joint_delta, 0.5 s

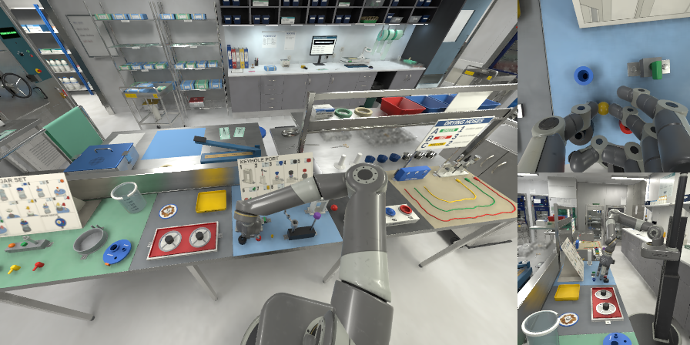R joints 15 70 71 124 -120 77 168, 437 310 28, 23 5 -97, 21 -98 0, 15, tips 0 -20 177, 30 29 178, 0 18 178, -30 -25 119. Torso joints 863. Base. Camera 21 174 838, 71 15 -68, 21 -98 0

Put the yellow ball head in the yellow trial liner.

R516470543506540520478486t500509497i500500500m500486495r500500500 B500500500
